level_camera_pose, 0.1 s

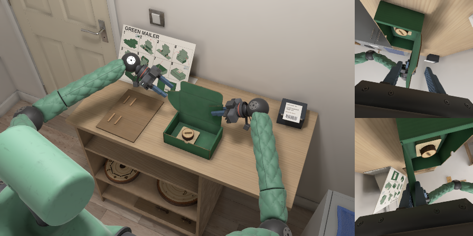R 148 1133 1043, -78 49 38, -43 0 -90, 8. L -64 1094 1148, 79 49 -37, 43 0 90, 56. Base. Camera 2172, -1 75 67, 100 2 0
R537783511422549538457500410008 L484774537579549463543500590056 B500500500

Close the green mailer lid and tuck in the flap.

R537783511422549538457500410000 L479777545578550463543500590056
